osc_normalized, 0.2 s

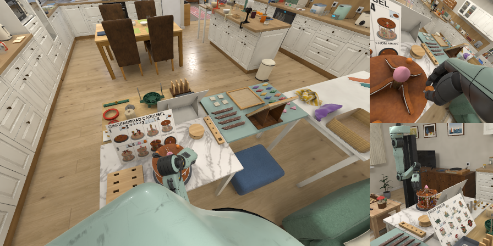R 272 328 200, 0 1 -100, 97 25 0, 12, tips 20 40 149, 31 70 150, 7 73 150, -14 52 67. Base. Head 54 50. Camera 76 62 939, 38 52 -77, 81 -59 0

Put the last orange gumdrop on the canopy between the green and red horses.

[-0.013, 0.014, -0.032, -0.019, -0.003, 0.014, 1.00, 0.000, 0.000, 0.000, 0.000, 0.000, 0.000, 0.000, 0.000, 0.000, 0.000, 0.000, 0.000, 0.000, 0.000, 0.000, 0.000, 0.000]
